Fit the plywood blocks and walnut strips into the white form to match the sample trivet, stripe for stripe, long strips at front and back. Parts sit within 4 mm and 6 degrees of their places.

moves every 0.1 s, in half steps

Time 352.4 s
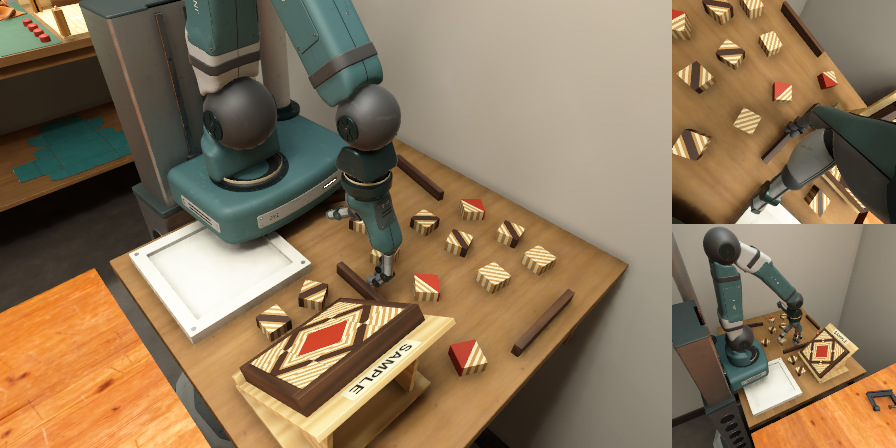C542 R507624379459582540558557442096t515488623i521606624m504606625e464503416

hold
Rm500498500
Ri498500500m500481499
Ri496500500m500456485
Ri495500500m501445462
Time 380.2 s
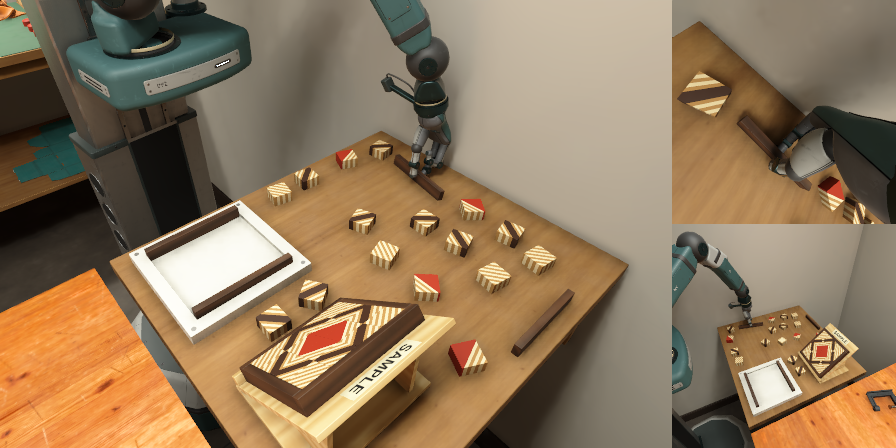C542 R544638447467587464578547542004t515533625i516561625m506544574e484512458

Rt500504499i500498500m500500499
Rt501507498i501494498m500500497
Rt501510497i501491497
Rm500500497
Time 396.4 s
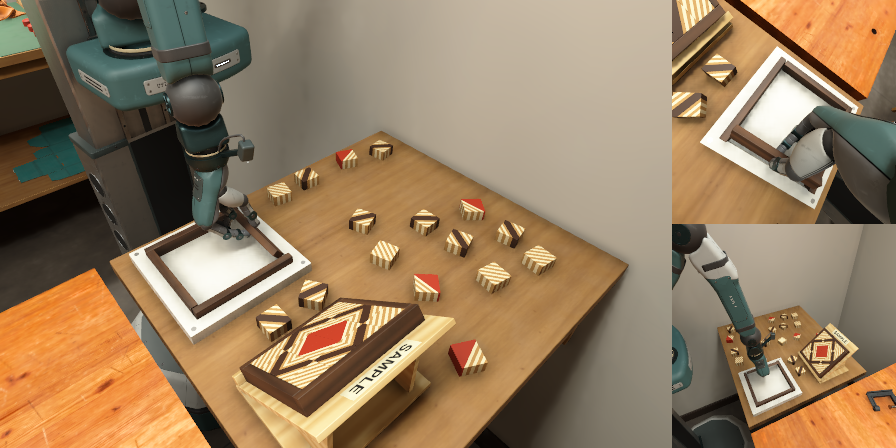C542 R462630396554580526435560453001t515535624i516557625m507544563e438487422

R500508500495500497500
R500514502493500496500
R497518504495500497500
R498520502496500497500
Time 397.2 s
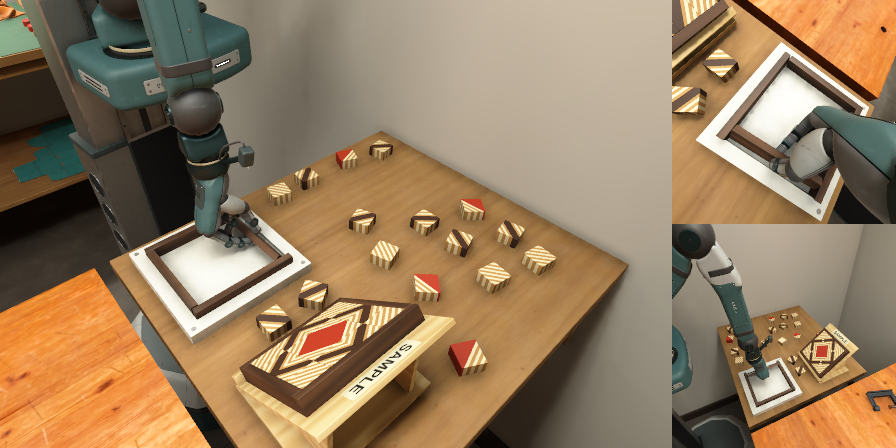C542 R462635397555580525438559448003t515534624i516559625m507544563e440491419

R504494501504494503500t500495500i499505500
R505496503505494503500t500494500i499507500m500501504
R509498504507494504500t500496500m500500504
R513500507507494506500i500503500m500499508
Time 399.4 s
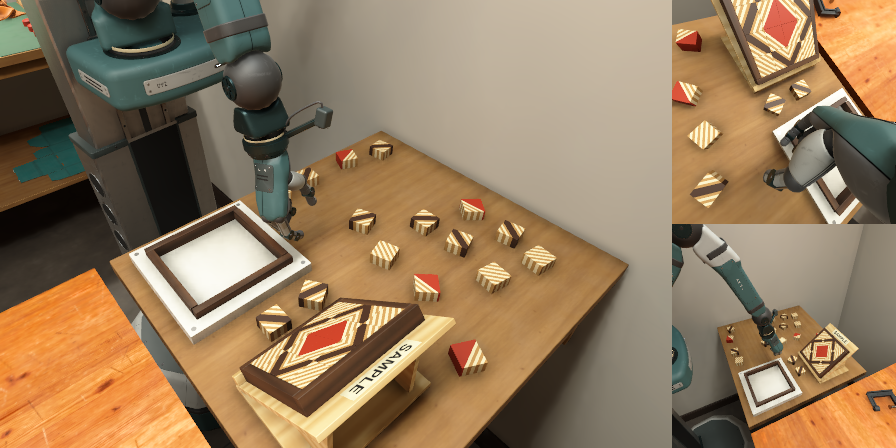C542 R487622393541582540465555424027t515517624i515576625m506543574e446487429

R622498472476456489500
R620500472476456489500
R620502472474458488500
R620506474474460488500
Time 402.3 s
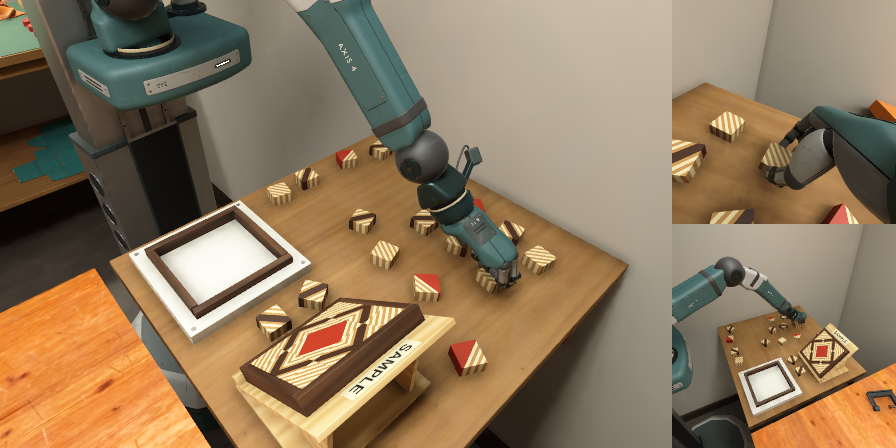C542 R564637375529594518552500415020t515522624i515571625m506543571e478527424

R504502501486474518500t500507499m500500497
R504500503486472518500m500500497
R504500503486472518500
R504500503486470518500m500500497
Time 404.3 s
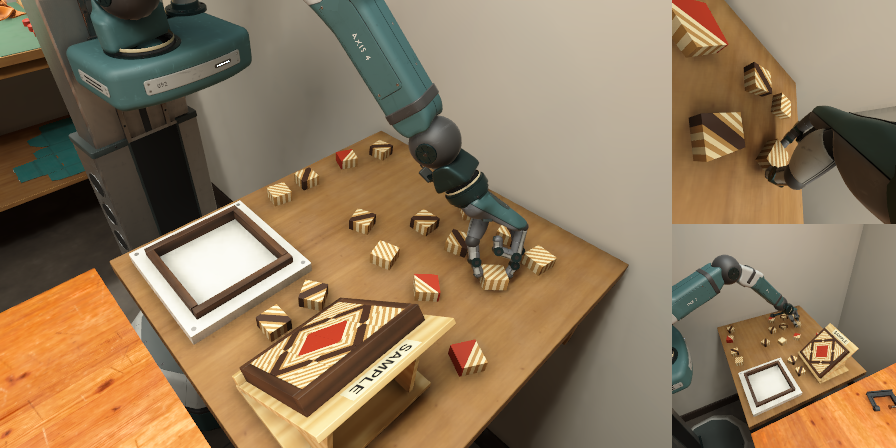C542 R564636376499590457600500499021t515522624i516571626m506544565e480526428

R457446499502504500500
R421448496504510499500
R395456493504516499500
R383468492506518499500
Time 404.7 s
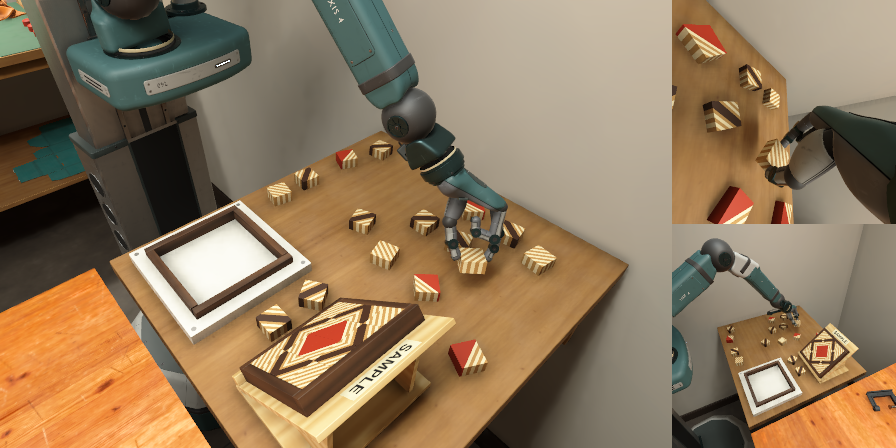C542 R550625376498591458600499492021t515522624i516571626m506544565e473511429

R377478491506520501500
R375484491506520501500
R373488490506522499500
R373492490506524499500
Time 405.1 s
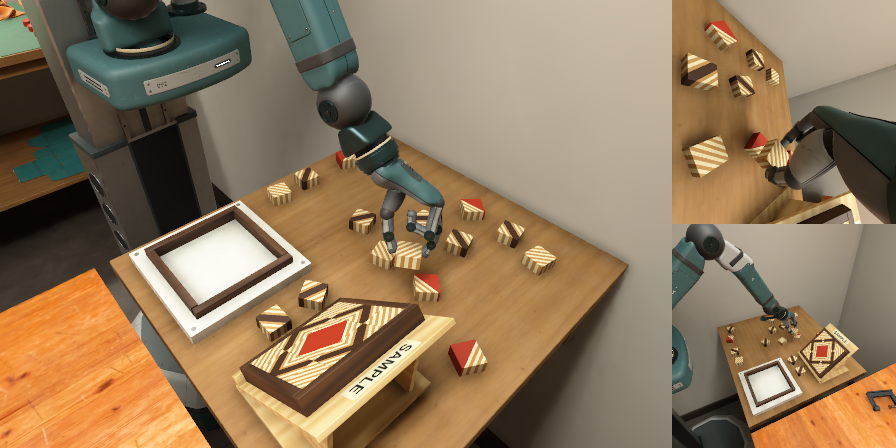C542 R524621375493592463598499478021t515522624i516571626m506544565e461498428

R371494490506524499500
R371496490506526499500
R372498488506526499500
R372500488506528499500
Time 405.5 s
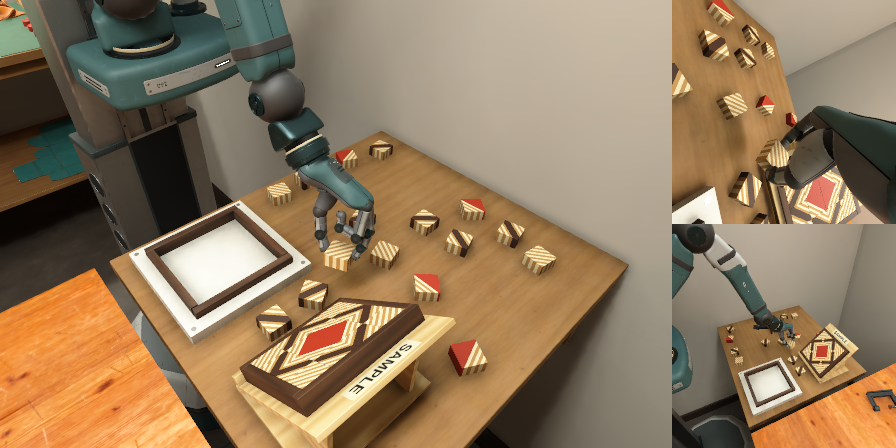C542 R498620374488594468592499461021t515522624i516571626m506544565e450491426

R372502488506530499500
R372502488504530499500
R369506489504532499500
R372510488504534499500
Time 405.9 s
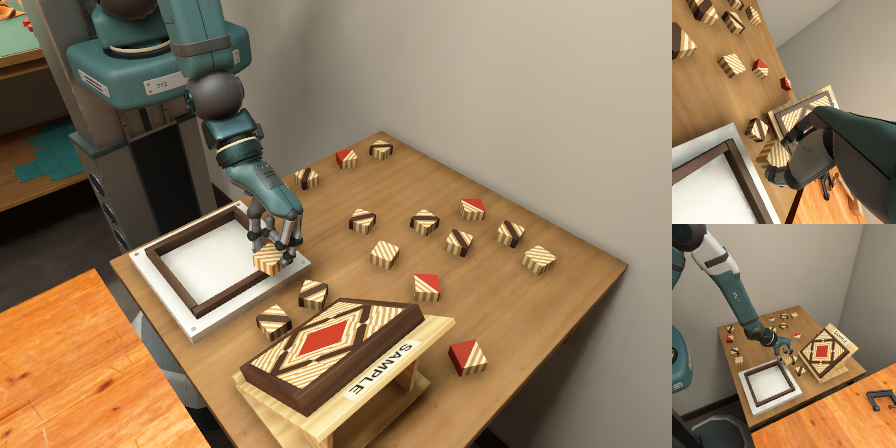C542 R472621372483595475581499442021t515522624i516571626m506544565e440487424

R380512487504532499500
R392514490502530498500
R414516492502524498500
R438514493502518500500
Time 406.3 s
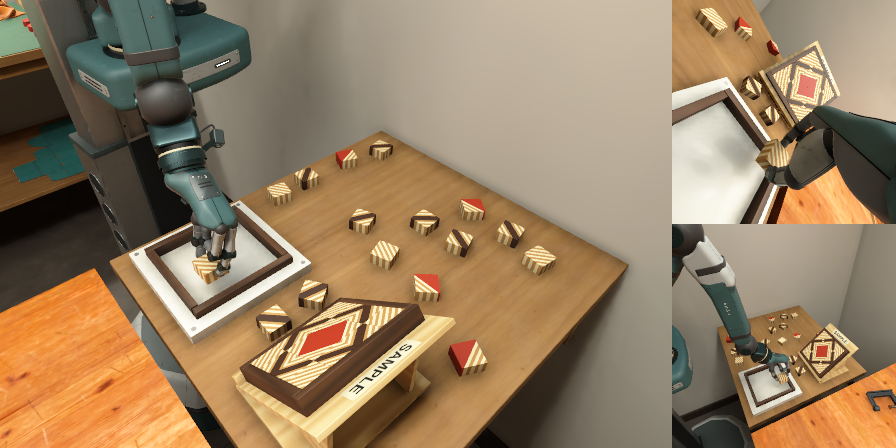C542 R451624371480596481567500426021t515522624i516571626m506544565e431487419

R466508495502510500500
R486504497
hold
R498500498t501506499
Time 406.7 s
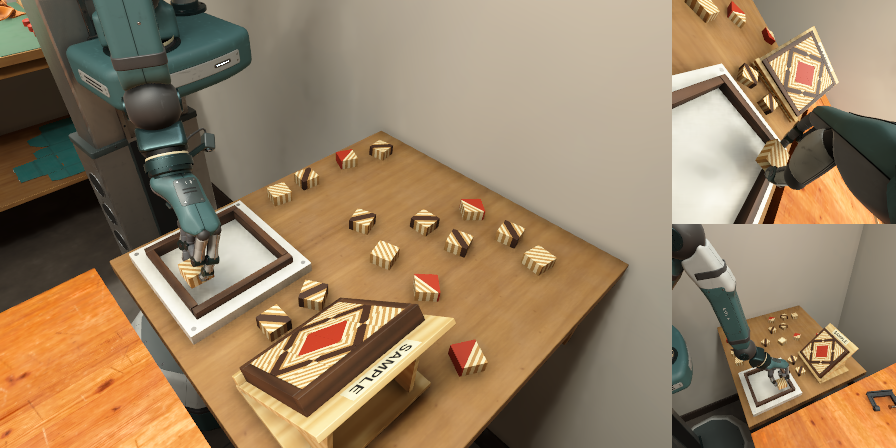C542 R447625371479596483564500423021t515522624i516571626m506544565e429487418

hold
hold
R500516502498496502500
R500532502495494503500
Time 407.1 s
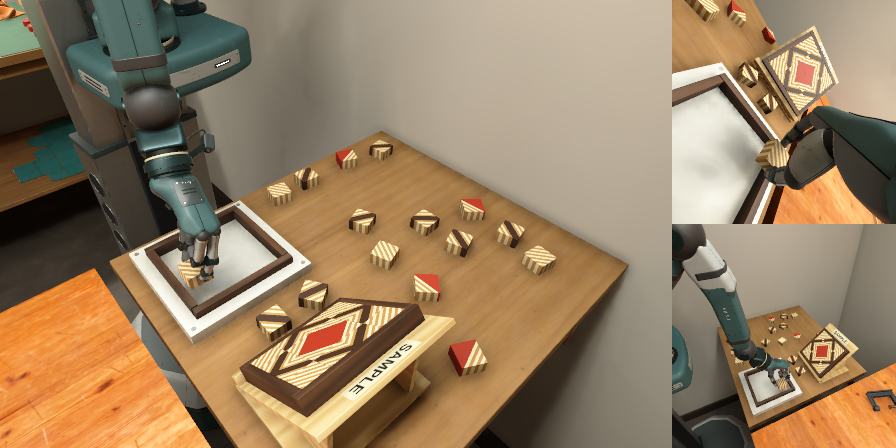C542 R446626371479596482565500424021t515522624i516570626m506544565e430488417

R498536500495496503500
R498532498
R496524499
R496516497t501505500i500495499
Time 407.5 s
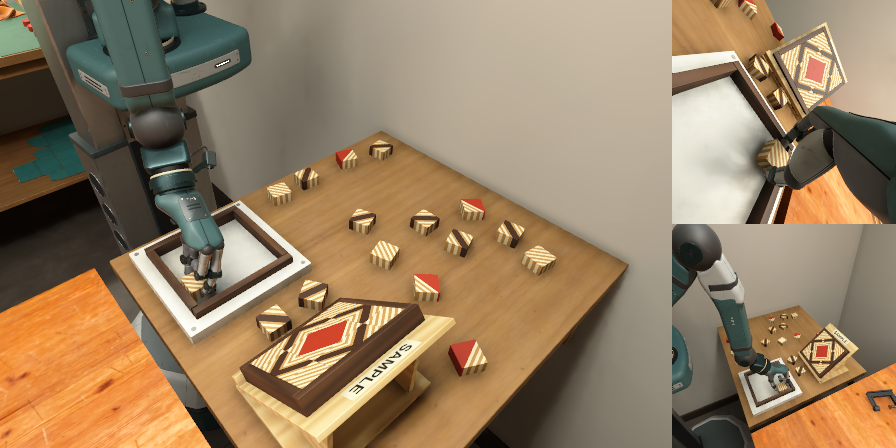C542 R446633370478595480566500425021t515522624i516570626m506544565e432494411

R498508498t500502500i500498500
R498504500496500499500t500499500i500501500
R500500502487500495500t500497500i500504500
R499496504475500491500t500496500i500504500
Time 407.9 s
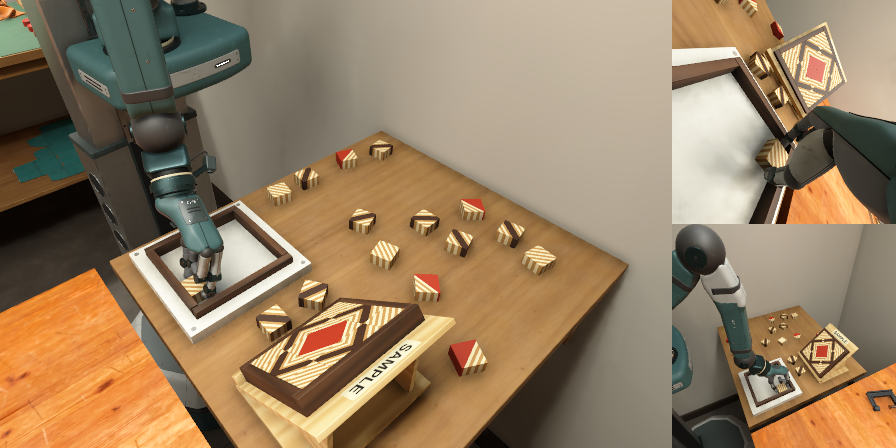C542 R446634370479595476566496425023t515520624i515572626m506544565e432496409

R501494506470502488500
R501496504470502486500t500499500i500502500m500499504
R507498493480502488500m500500506
R516500483489502492500m500500506
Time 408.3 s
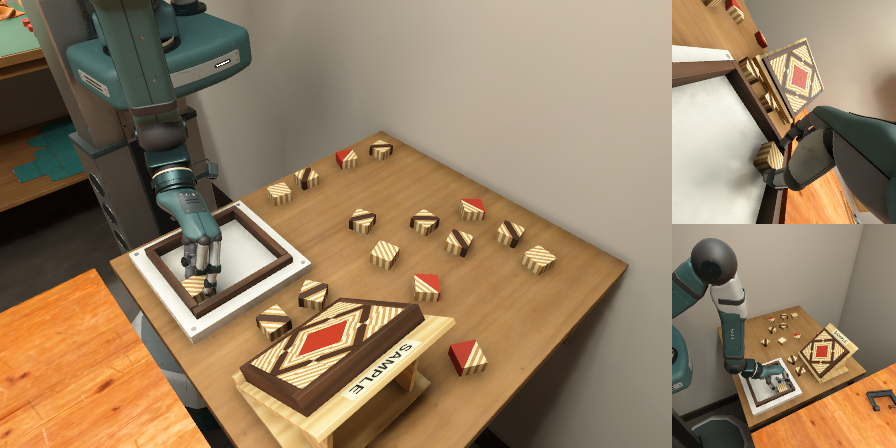C542 R447633369487590459564476427027t515517624i515575626m506544568e434503404

R519500479495500495500m500500505
R516500483498500498500
R508500489
hold
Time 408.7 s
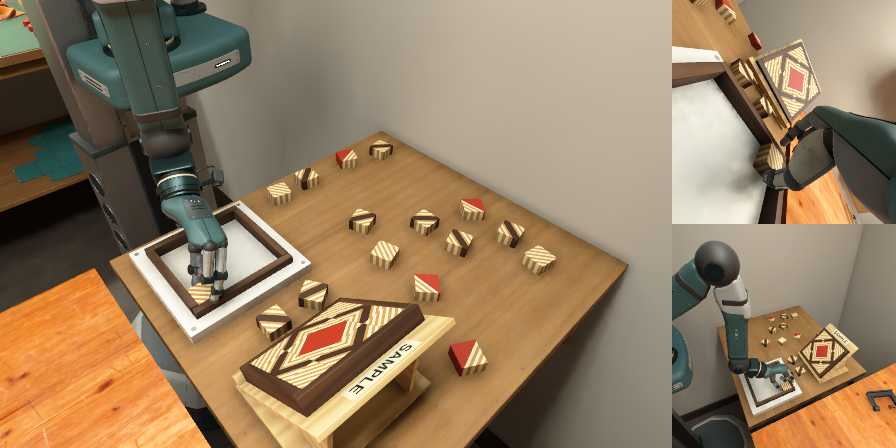C542 R450633366490590457563473427028t515517624i515576626m506544573e435504404

R500498498500500500500
Rt500502500
hold
Rt500503500
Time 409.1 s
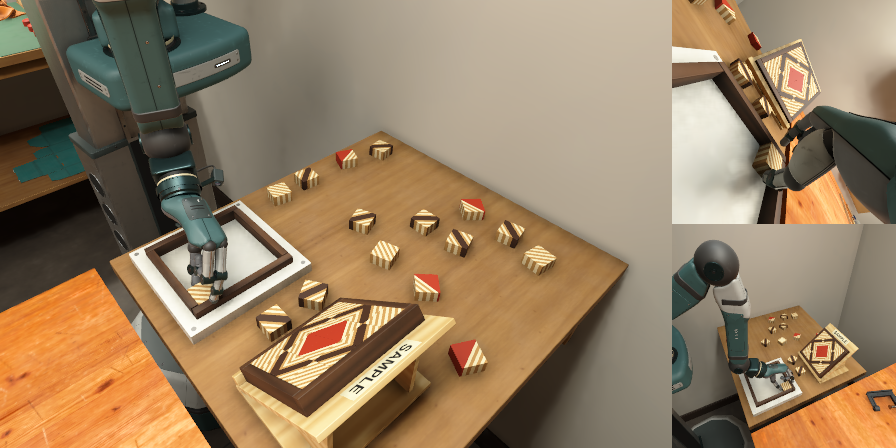C542 R450633366489590457563473427028t515516625i515576626m506544573e435504404

R497500504
R496496507
R500478508
R510462510502498498500t500500499i500501500
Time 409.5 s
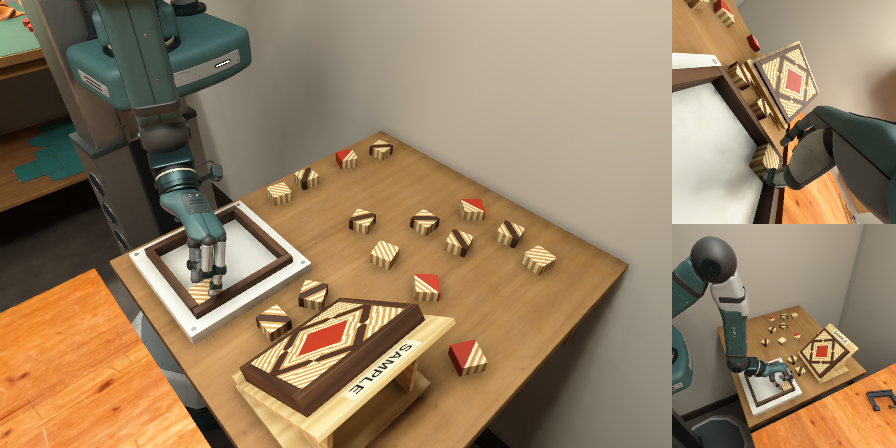C542 R450630367490590457563473428026t515519625i515576626m506544573e435502405

R541458521507496493500t500499500
R571464531513492486500m500500501
R593474542517490485500
R603484546520490484500
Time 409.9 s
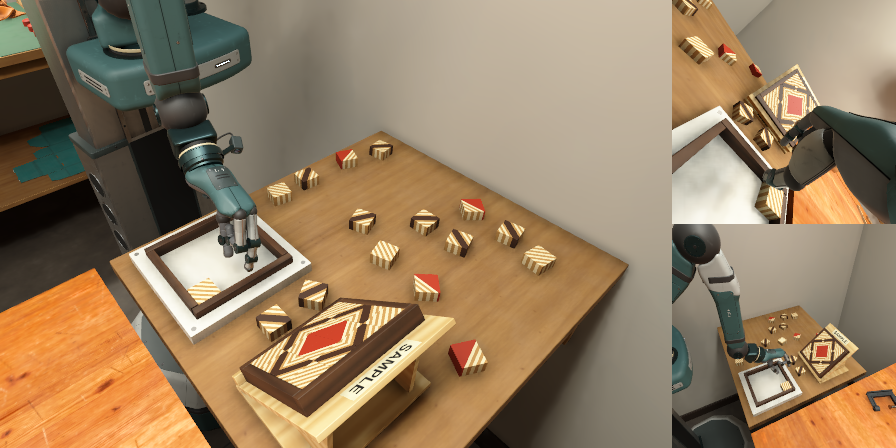C542 R465623374500594466565474429027t515518625i515577626m506544574e439493416

R609490547522490484500
R610492549521490486500
R610496549521490486500
R612498550523492488500
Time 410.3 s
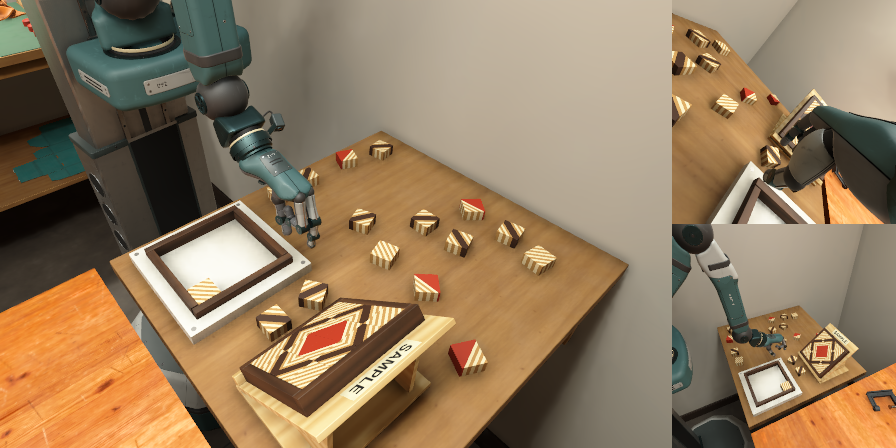C542 R488622385511598481567478429027t515518625i515577626m506544574e447490425

R612500550525494489500
R612502550522494490500
R612506550522496492500
R612508550524498493500
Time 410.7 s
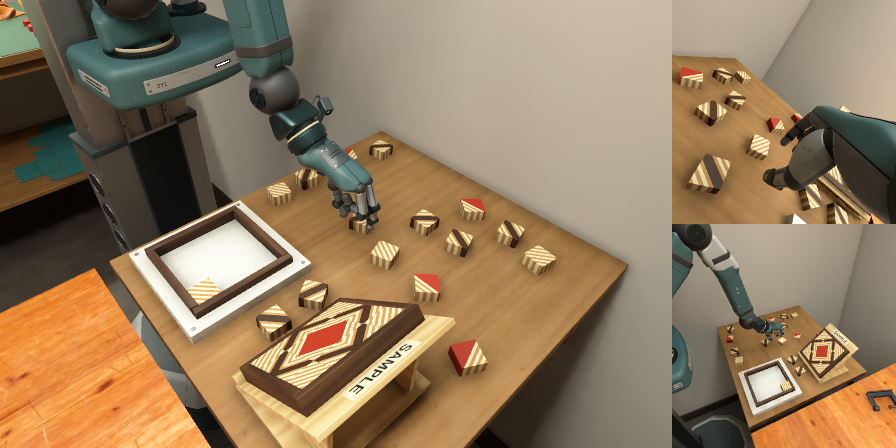C542 R511623395517598498569487429027t515518625i515577626m506544574e456491431

R612510552524500495500
R608512551521500496500
R599516545519500496500
R588518541517502497500
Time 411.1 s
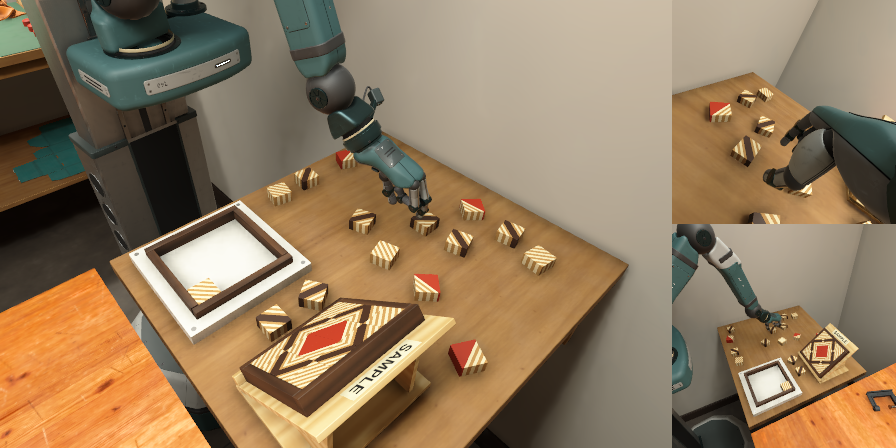C542 R533626405520597513568496427027t515518625i515577626m506544574e465497436

R567516532513502499500
R547514522509502498500
R524508511504502499500
hold
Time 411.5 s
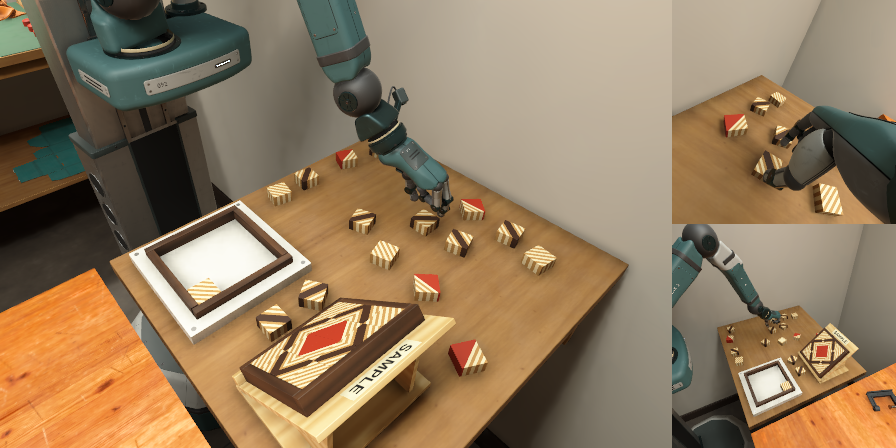C542 R541628409520596519567500426027t515518625i515577626m506544574e471501438

R502500502
R500500502500500500500
R500500500
hold
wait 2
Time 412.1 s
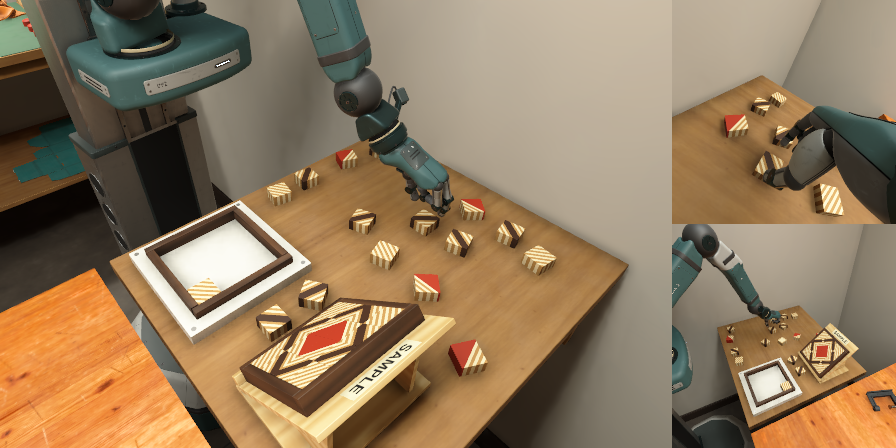C542 R541628409520596519567500426027t515518625i515577626m506544574e471501438

R500516500
R500532500
R500536500
R500530500t500506500i500494500
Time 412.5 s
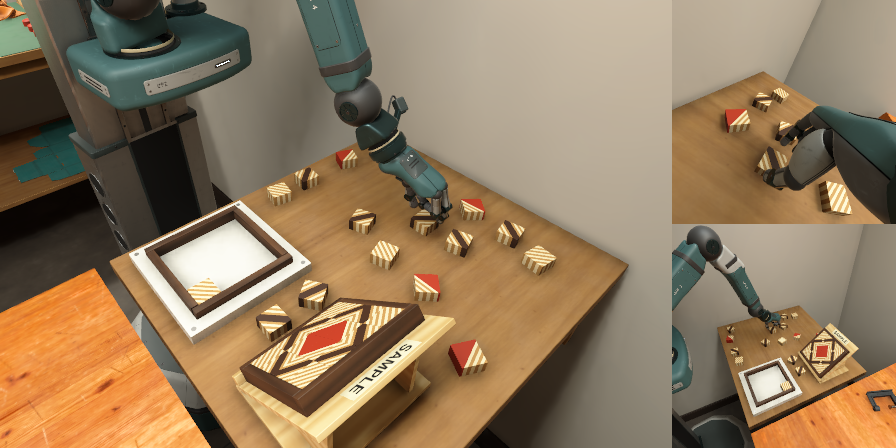C542 R541633409520596519568500426027t515518625i515577626m506544574e473505437

R500522500
R500516500i500494500
Rt500505500i500494500
Rt500503499i500496499
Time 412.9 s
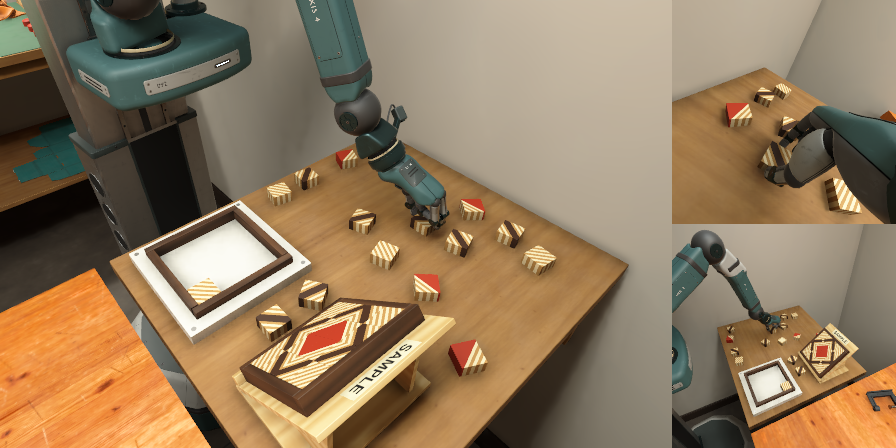C542 R541637410520596519568500426021t515522625i515572626m506544574e475508436

Rt500507498i500493498m500500498
Ri501493498m500500497
R500502500498498502500t500508499i501492499m500500497
R502500500493488507500m500500497
R504500503487478512500
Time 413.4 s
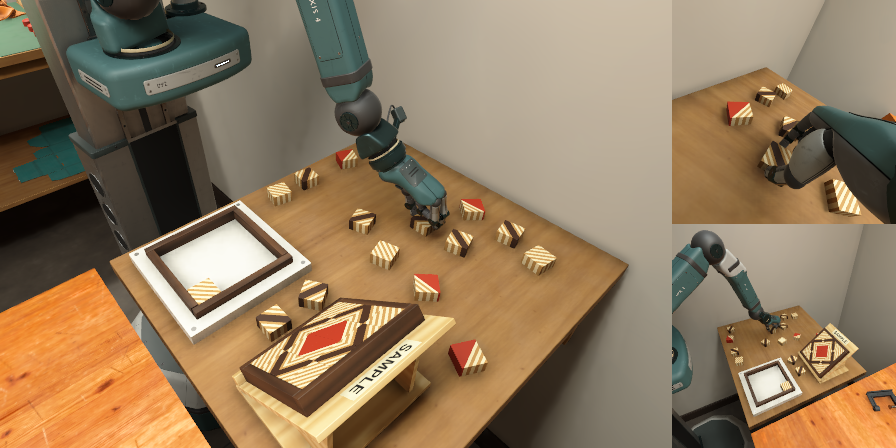C542 R541637409518597517570500429020t515522624i515571626m507544571e475508436

R504502503485472515500m500500497
R504502503483470515500
R503502505481468512500m500500497
R503502505481468512500
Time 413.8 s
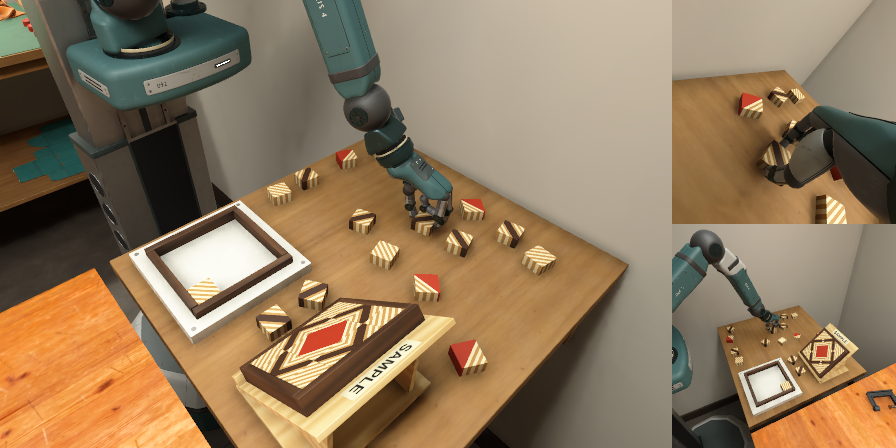C542 R542637410507599509582500443020t516522625i515571626m507544568e475507437

R503502505481468512500m500500497
R501502504481470510500
R501502504480470508500
R501502506480470506500
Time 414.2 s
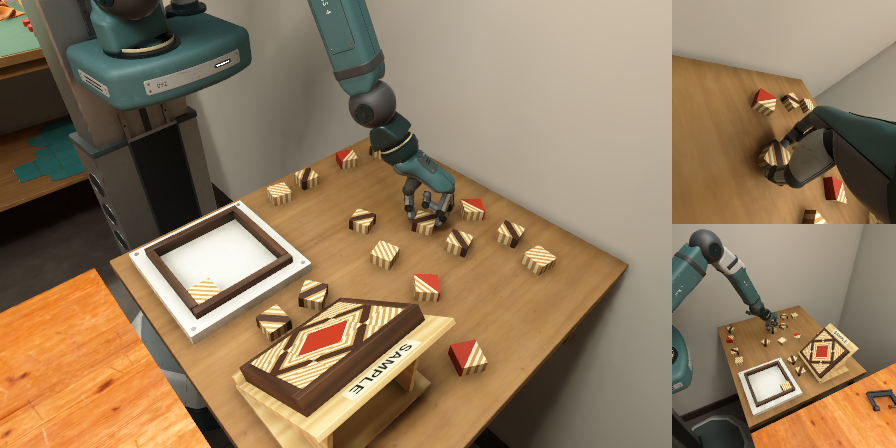C542 R542637410498600494594500465020t516522625i515571626m507544565e476507438

R501502506478470506500
R501502506478470506500
R501502504478470506500
R499502504477470503500
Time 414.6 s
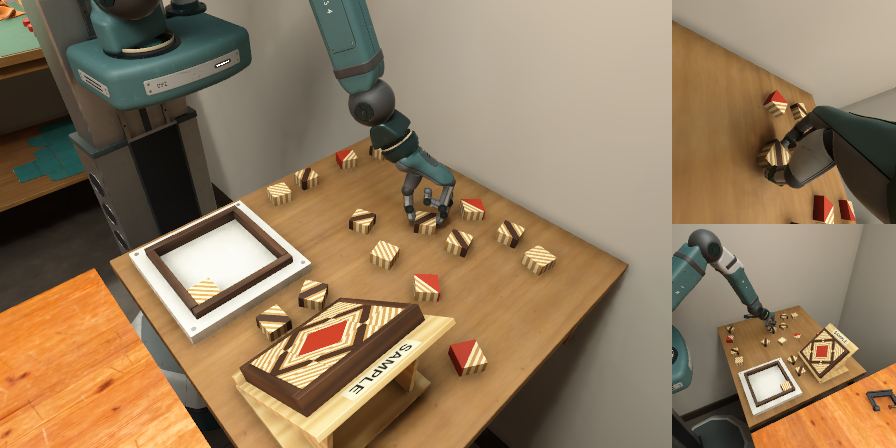C542 R542637410497597477599500487020t515522625i515571626m507544565e476507439

R499502506475470501500
R497498505478474499500
R498480502485484501500
R492460498
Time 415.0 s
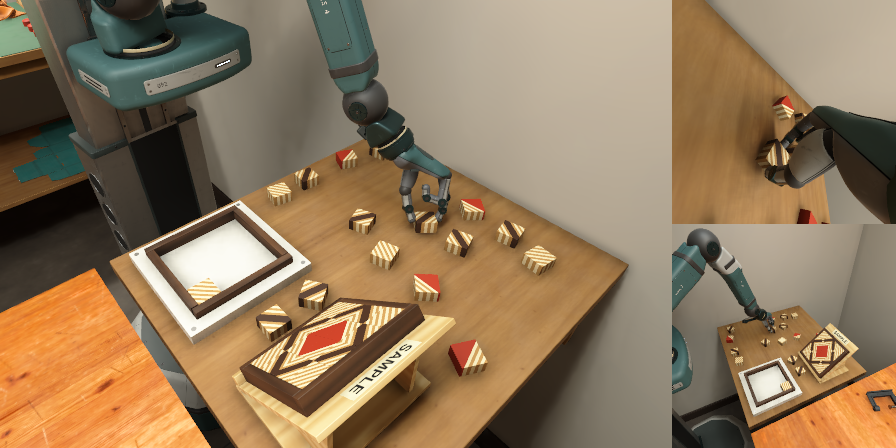C542 R542636411502593463600500505020t515522625i515571626m507544565e476506441

R470448488502506500500
R440446475504514499500
R417454466504520499500
R402466459506524499500
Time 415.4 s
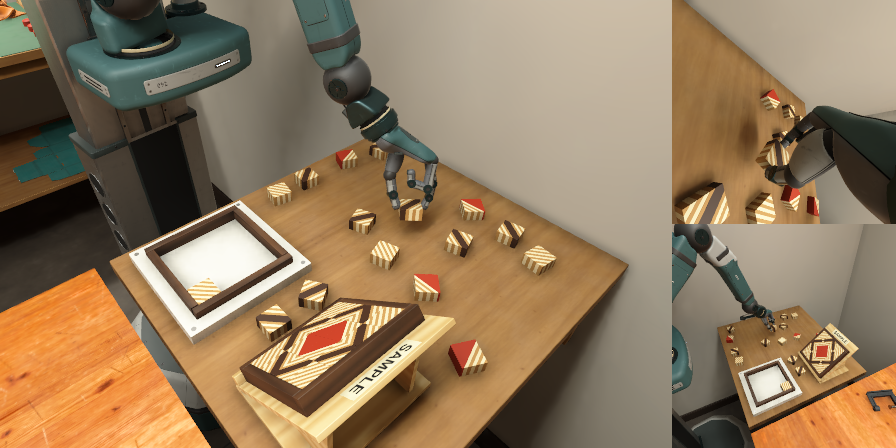C542 R531625407499593464600500497020t515522625i515571626m507544565e467496440

R397476456506526499500
R393482455506528499500
R391488455506530499500
R391492453506530499500
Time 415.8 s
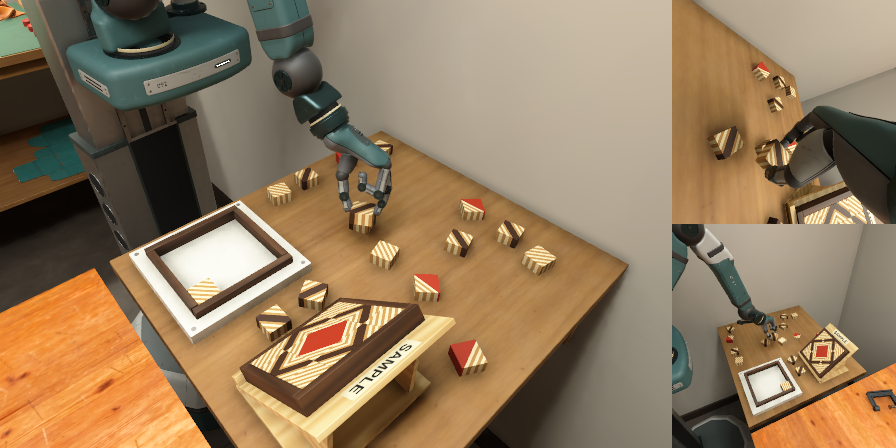C542 R509621398494595470597499477020t515522625i515571626m507544565e456489437

R390494451506532499500
R389496453506534499500
R389498453504534499500
R389502453504536499500
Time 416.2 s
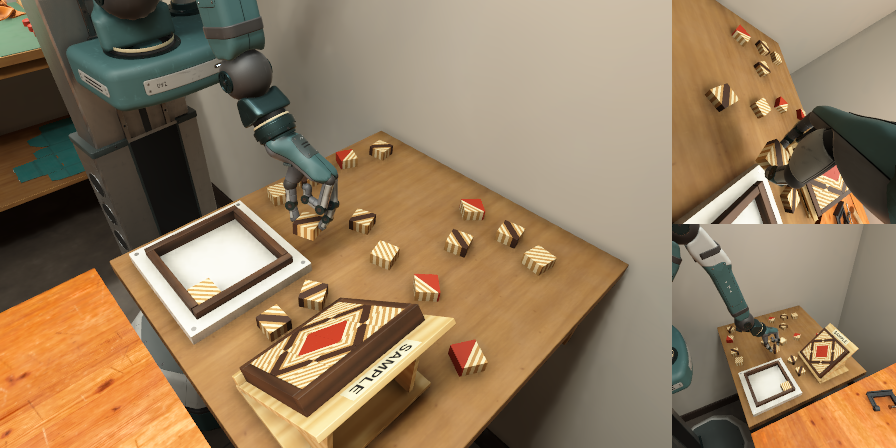C542 R486620390489596476589499454020t515522625i515571626m507544565e446485432

R388506450504538499500
R391508453504538499500
R399512457504534499500
R412514461502530498500
